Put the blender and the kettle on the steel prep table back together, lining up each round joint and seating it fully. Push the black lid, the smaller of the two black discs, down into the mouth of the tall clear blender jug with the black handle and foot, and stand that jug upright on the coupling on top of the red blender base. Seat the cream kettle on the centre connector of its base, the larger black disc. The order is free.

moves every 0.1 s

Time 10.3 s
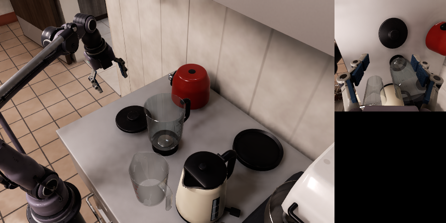C545 R452652434515598514580480556087

R511538508510532504500
R510538509510531504500
R510538509511531505500
R510538509511531506500
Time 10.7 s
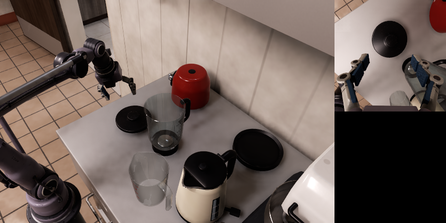C545 R458671439517596523598482503087

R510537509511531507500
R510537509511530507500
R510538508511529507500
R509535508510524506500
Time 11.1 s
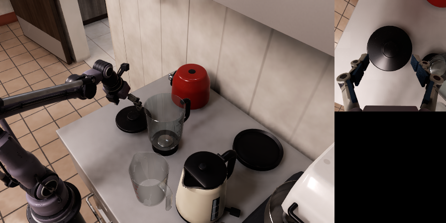C545 R461686442519593530592493462087

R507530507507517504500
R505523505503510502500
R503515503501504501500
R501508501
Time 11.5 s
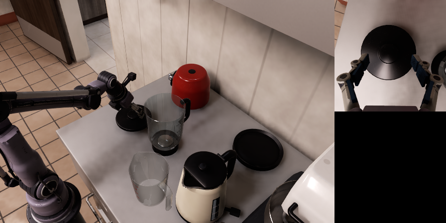C545 R464697444521592533584500446087

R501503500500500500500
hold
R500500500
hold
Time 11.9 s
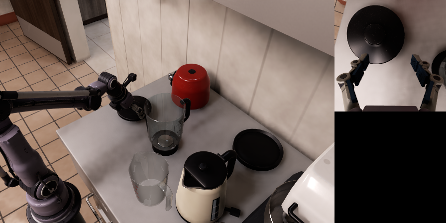C545 R464697444521592533584500446087

hold
R500500502
R499500511
R498500522
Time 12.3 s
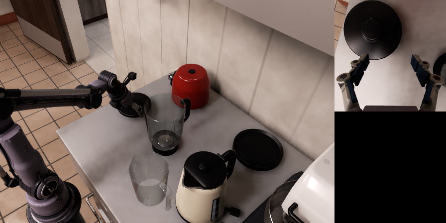C545 R464697448521592533584500446087

R498500530
R498501531
R499507524
R500512515
